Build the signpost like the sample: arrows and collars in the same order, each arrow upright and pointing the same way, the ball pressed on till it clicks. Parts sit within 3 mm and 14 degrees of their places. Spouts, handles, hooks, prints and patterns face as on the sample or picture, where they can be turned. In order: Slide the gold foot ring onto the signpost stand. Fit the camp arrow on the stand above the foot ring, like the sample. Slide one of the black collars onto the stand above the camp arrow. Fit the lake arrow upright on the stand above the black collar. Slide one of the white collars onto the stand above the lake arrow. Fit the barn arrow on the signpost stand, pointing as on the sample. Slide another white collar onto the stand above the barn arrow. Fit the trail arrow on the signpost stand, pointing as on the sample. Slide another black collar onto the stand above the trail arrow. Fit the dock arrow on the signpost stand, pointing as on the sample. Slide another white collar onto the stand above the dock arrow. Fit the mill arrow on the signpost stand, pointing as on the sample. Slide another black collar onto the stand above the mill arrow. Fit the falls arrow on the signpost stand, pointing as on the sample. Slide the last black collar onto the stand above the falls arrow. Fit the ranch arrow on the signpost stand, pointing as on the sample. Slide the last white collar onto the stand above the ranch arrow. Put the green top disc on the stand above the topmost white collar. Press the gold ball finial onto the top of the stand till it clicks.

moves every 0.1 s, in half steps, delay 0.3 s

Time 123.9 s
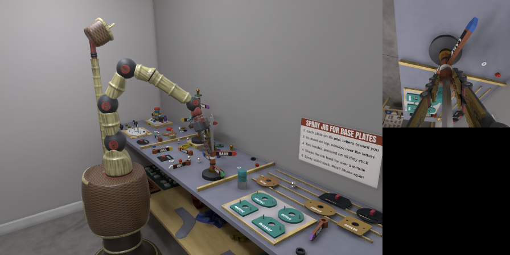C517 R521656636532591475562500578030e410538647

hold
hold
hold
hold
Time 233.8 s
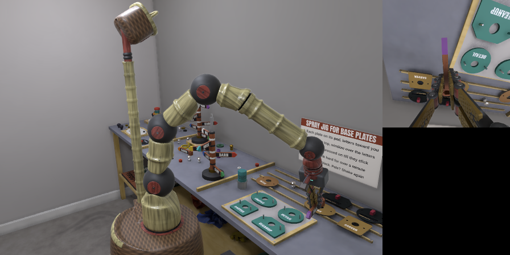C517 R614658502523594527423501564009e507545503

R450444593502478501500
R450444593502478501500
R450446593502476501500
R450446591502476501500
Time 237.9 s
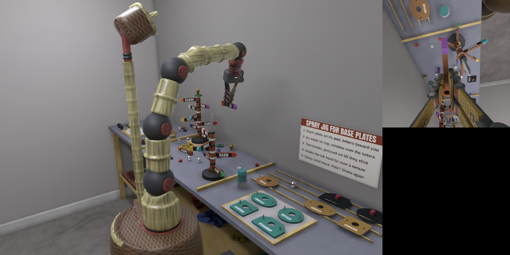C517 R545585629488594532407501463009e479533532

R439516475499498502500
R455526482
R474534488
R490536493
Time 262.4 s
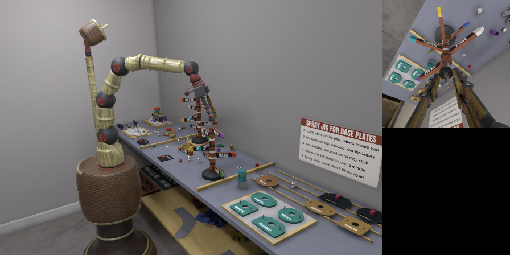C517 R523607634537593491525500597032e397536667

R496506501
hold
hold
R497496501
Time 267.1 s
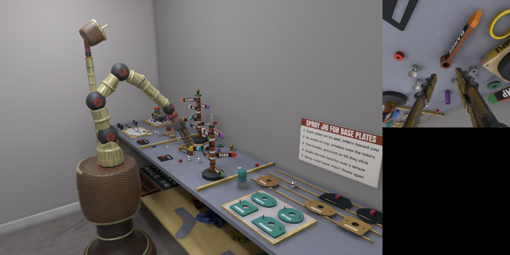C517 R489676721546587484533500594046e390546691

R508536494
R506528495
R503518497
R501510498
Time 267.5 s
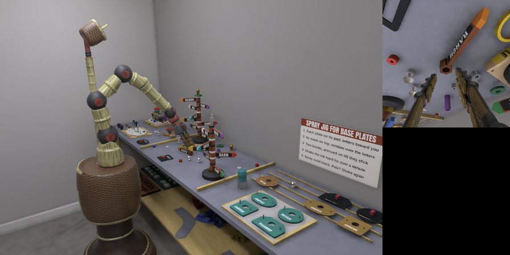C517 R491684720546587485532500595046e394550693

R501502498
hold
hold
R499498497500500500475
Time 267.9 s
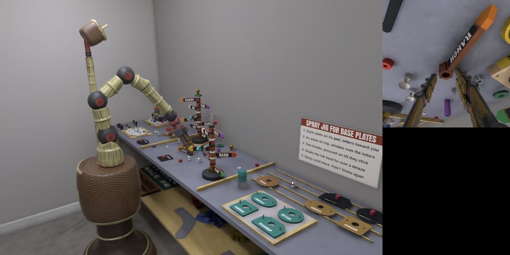C517 R491687720546587485532500595046e396552694

hold
hold
hold
hold
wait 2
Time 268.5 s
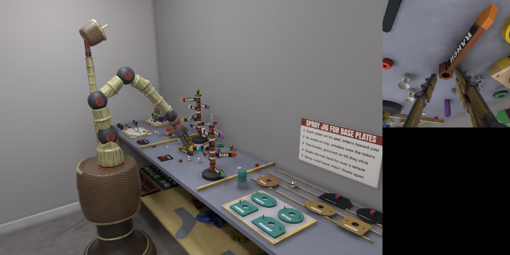C517 R492687720546587484532500595041e396552694

hold
hold
hold
R494480498
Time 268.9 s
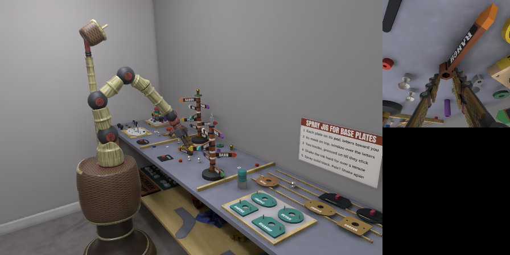C517 R492687720546587485532500595030e396552694

R489460501
R484426499
R480402496500498500500
R486388485499496502500
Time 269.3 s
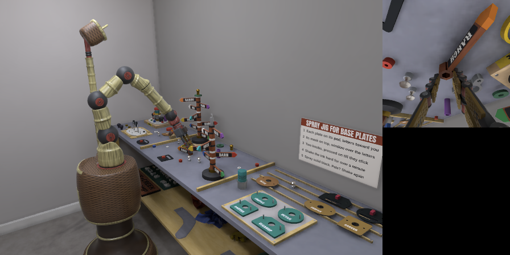C517 R491684720546587485532500595030e394550693

R494388473499494502500
R507394458499490502500
R515398446500488500500
R523408432500488500500
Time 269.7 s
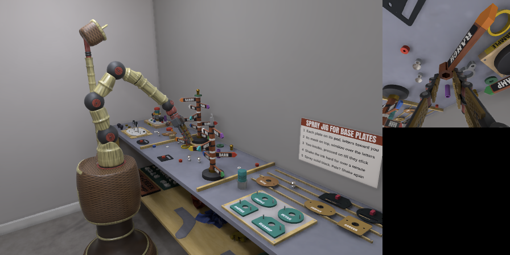C517 R488665718547587486530500596030e384543688

R532414424498486499500
R536422419498484499500
R538426420498482499500
R536426417498482499500
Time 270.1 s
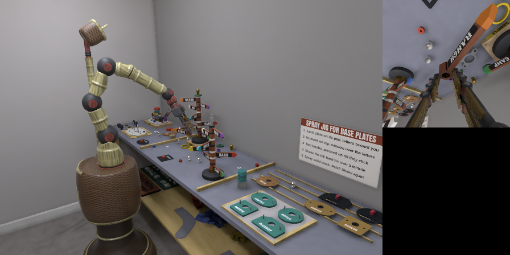C517 R492643705548587491519499598030e372536678

R536426417498482499500
R536424417498480499500
R536424419498480499500
R536424419498478499500
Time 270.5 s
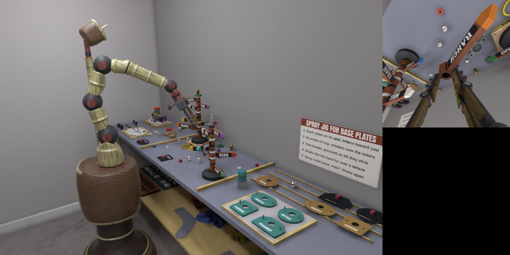C517 R500628688548587498506499600030e369533676

R534422418498476499500
R534424418498476499500
R534426418500476500500
R536430417499478497500
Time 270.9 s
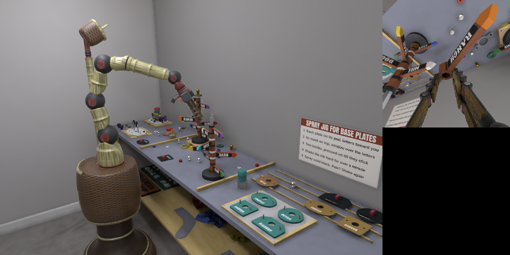C517 R508612671548587506489500599030e372532675

R537434415499482497500
R538438413498484499500
R537440415498486499500
R533450427500488500500
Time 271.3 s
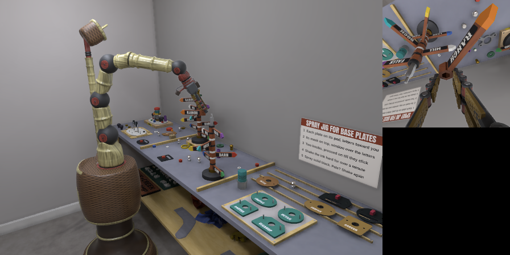C517 R516597653547587514473500596030e382532670

R525460441501492498500
R516480463499494497500
R505496483
R501502496
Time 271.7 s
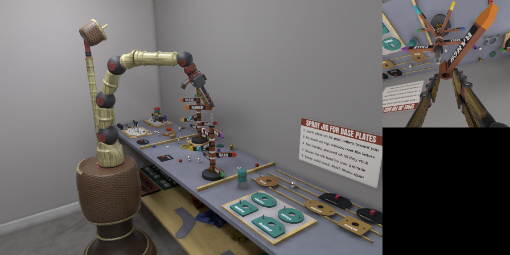C517 R523588639545587518465499593030e393534664

hold
hold
hold
hold
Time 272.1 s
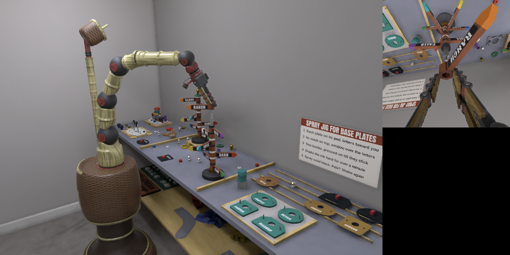C517 R524587635546587518463500593030e396536662

R494496505
hold
R494496505
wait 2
R497512501
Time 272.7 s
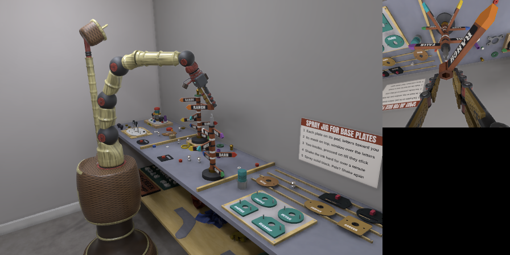C517 R524587635546587518463500593030e396535662

R497526501
R497532501
R497530501
R497530501
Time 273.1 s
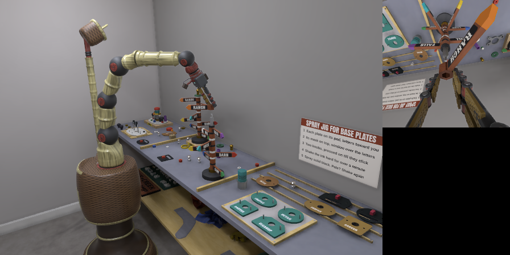C517 R524589635546587518463500593030e396536662

R497532501
R497532503
R497532503
R496538501
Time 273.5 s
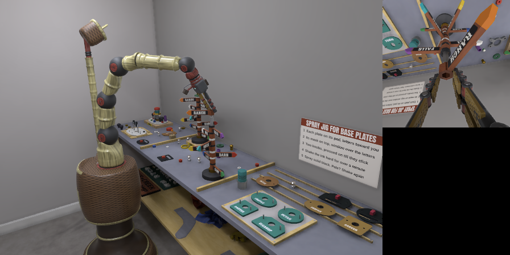C517 R524597635546587518463500593030e396536662

R496542501
R497532501
R497520501500500500514
hold
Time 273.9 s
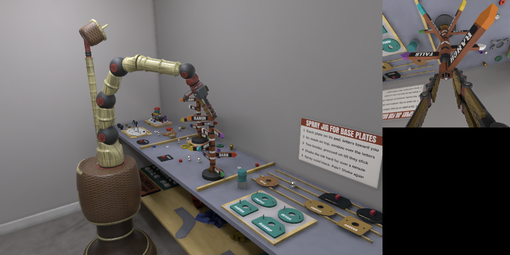C517 R524605635546587518463500593030e396537662

hold
hold
hold
R497498501
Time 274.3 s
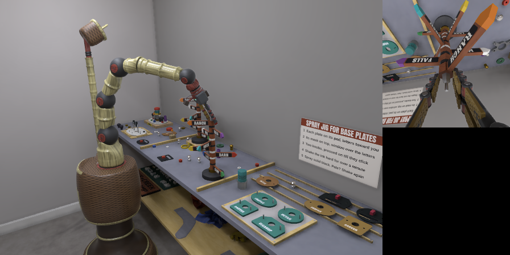C517 R525610635546587518463500593030e397537662

hold
hold
hold
hold
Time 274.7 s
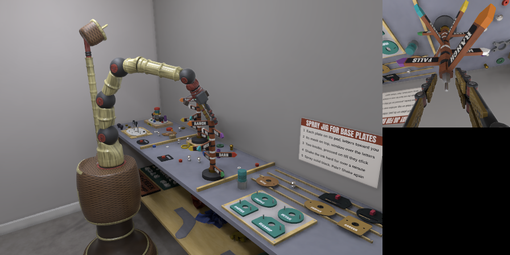C517 R525610635546587518463500593044e397537662

R488480498
R478462497
R458436500
R443422507
R432424529499500502500
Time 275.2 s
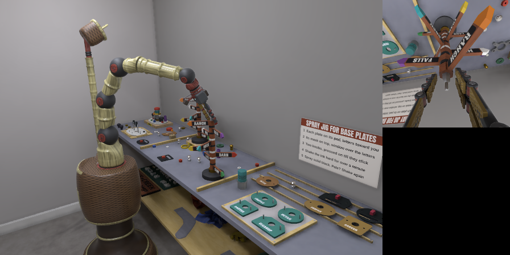C517 R523606634546587518463500593044e395536662

R426444554499500502503
R431476579
R439500594499498502500
R448518599499498504500
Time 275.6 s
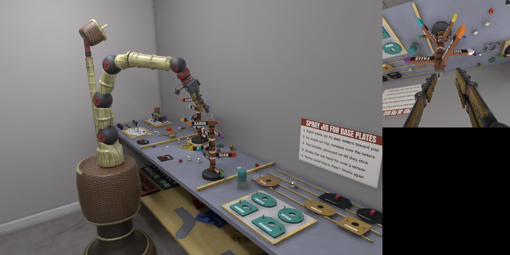C517 R510593640546587518463500593044e382532668

R450526600
R450528600
R451526598501498503500
R451526598
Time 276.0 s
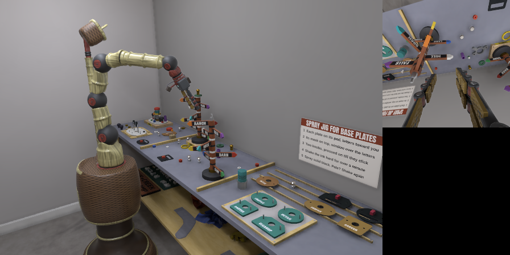C517 R498596660545588517463501593047e367531674

R452528598
R452528598501500503500
R453528596
R453528596501498503500
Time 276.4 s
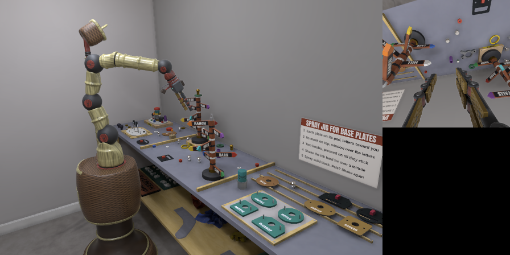C517 R488602681544588517463501593047e355532676

R451528596
R451528598501498503500
R451528598
R453526596501498503500
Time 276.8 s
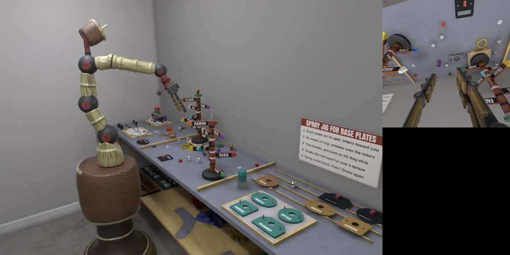C517 R480608700543589516463501593047e349532674

R453528596
R455528597501498503500
R452530598
R452528598
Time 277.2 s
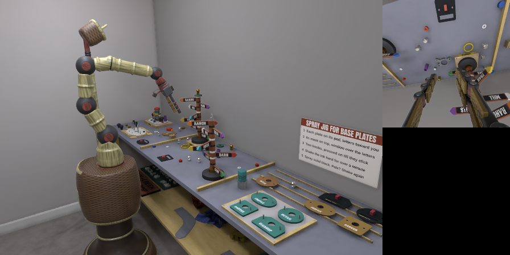C517 R470615721542589516463501593047e347533669

R451528596503498503500
R453528596
R453528596501498504500
R454528599
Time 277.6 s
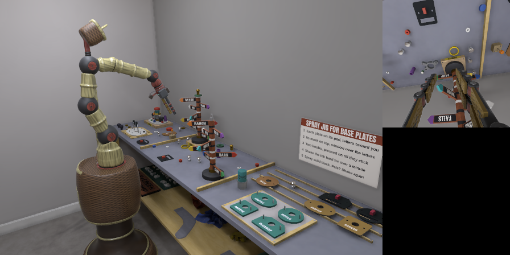C517 R459622744541590516462501593047e355533668

R454528599
R452530598
R453528596501498503500
R453528596
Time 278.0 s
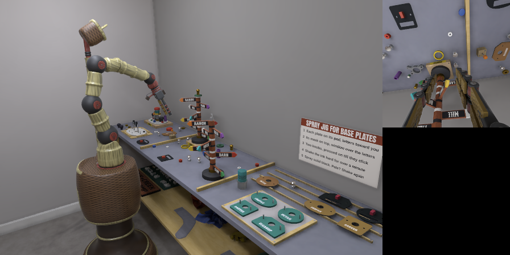C517 R449629765539591515462501592047e363533675

R453528596
R452528598501500503500
R454528599
R454530599501498503500
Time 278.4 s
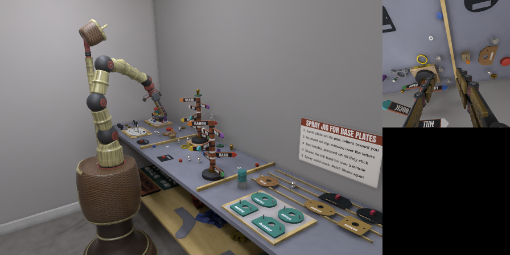C517 R440635786539591515461501592047e370535688

R453528596501498503500
R453526596
R455528597501498503500
R455530597
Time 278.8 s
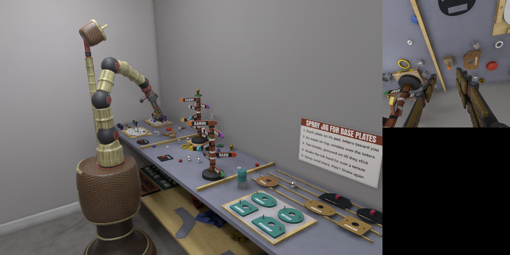C517 R430642808537592515461501592047e373539705

R455528597
R455528597
R455530597501500503500
R458536594
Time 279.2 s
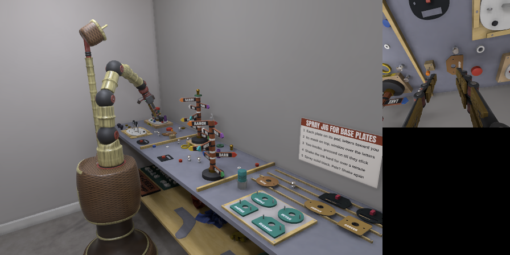C517 R421648826536592514461501592047e374543719

R462546589501498503500
R472566577
R485578562
R496578539
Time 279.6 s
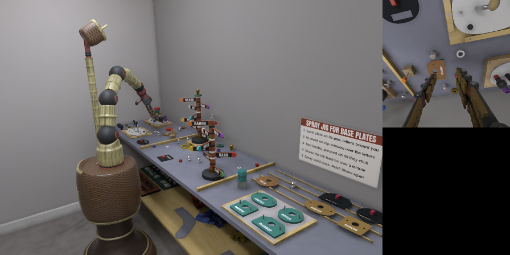C517 R411657849535593514461501592047e373556742

R502566521
R506546508
R506528502
R503510499
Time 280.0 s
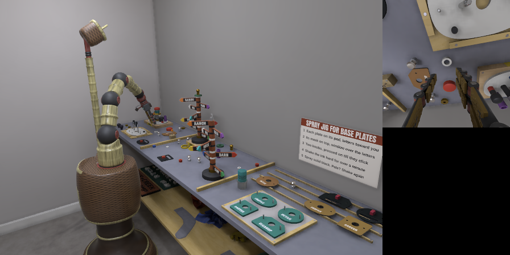C517 R409673859535593514460501592047e373567753

hold
hold
hold
hold
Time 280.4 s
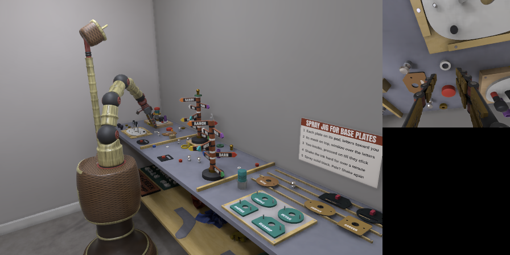C517 R410677860535593515460500592047e373569755

hold
R499496496
R500496494
hold
R501496496
hold
R499496497
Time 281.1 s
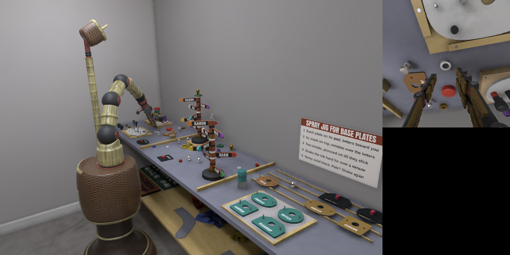C517 R410677860534593515460500592047e374568754

R499500497
R501510498
R503524499
R506536500
R508538500
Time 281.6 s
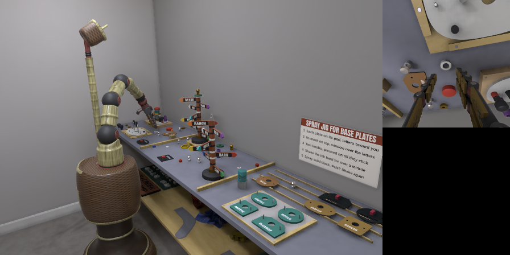C517 R410678860534593515460500592047e374569755

R506534500
R504524499
R503514499
R501506498
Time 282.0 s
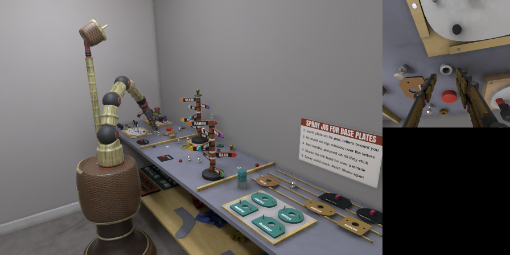C517 R412686860534593514460501592047e375573758

hold
hold
R499498497500500500479
hold
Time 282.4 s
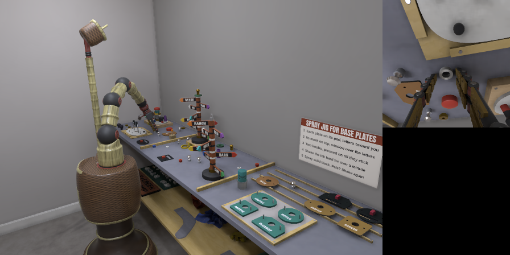C517 R413689860534593515460500592047e375574758

hold
hold
hold
hold
hold
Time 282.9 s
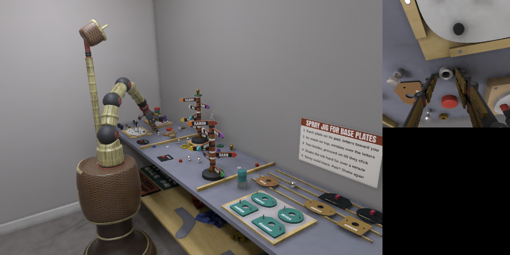C517 R412689861534593515460500592040e375574758

hold
R499498497500500500494
hold
hold
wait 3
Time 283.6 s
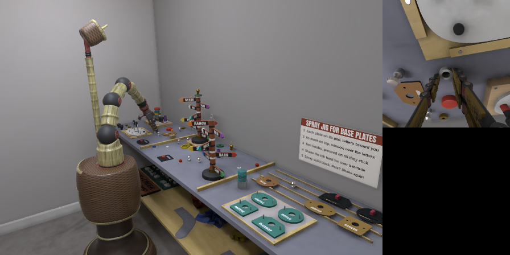C517 R412689860534593515460500592031e375574758

R497482497
R494462494
R491428489
R488404477
R494392467500502500500
R502396453498504499500
R518410436497506501500
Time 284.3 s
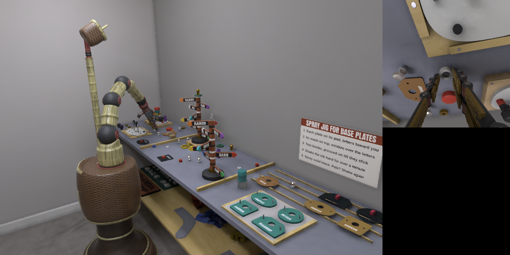C517 R411680859534593515460500592031e374567753

R528424423497506501500
R538440411500508500500
R544450407500508500500
R547458404498510499500
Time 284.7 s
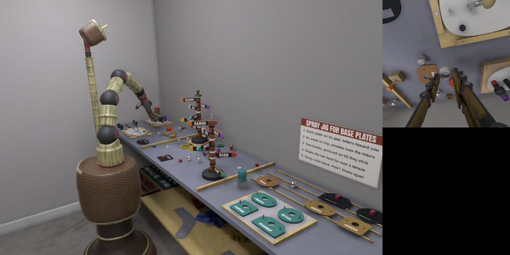C517 R413660848534593515463499593031e374555739

R549464404498510499500
R549468402498510499500
R550466400498508499500
R548464402498508499500
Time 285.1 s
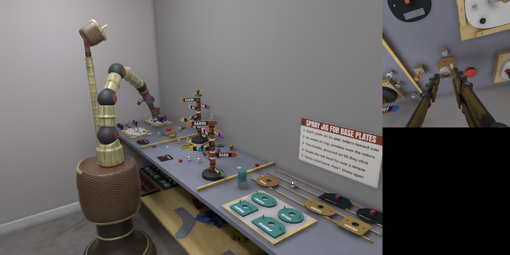C517 R422650829535593513468499595031e375546723

R548466402498508499500
R549466402498510499500
R549466402498510499500
R549464402498508499500
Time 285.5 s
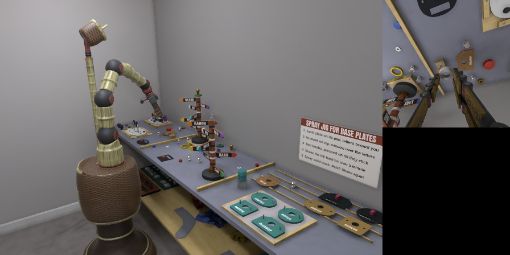C517 R433644808536593511473499596031e375539707

R549464402498508499500
R549466402498510499500
R549466402498510499500
R549466402498508499500
